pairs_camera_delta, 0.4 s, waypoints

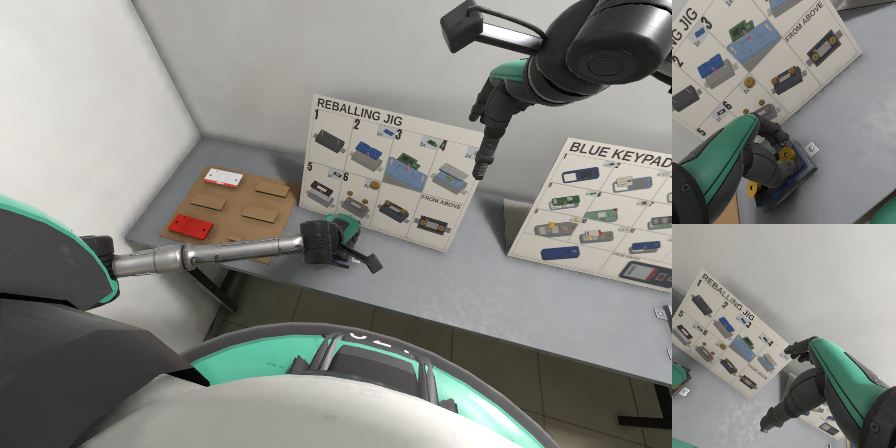R 203 -118 397, 0 53 85, 25 -82 51, 96, tips 15 -12 123, 21 106 124, 4 106 125, -13 107 122, -28 104 102. L 23 57 685, -2 52 86, -45 76 -47, 15, tips 15 -33 123, 24 -62 125, 5 -63 125, -10 -41 58, -22 -41 53. Base. Camera 665, 0 -53 -85

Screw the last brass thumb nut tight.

R: position x=+0 y=+0 z=+0 rotation rx=+0.0 ry=+0.1 rz=+0.0 | L: position x=-2 y=+1 z=+1 rotation rx=-1.1 ry=+23.0 rz=+37.2 grip=-15 thumb thumb_x=+3 thumb_y=-23 thumb_z=-9 index index_x=-2 index_y=+14 index_z=-5 middle middle_x=+0 middle_y=+11 middle_z=-4 ring ring_x=-1 ring_y=-1 ring_z=-2 little little_x=+0 little_y=-1 little_z=-2 | base forward=+0 left=-1 turn_left=+0.0
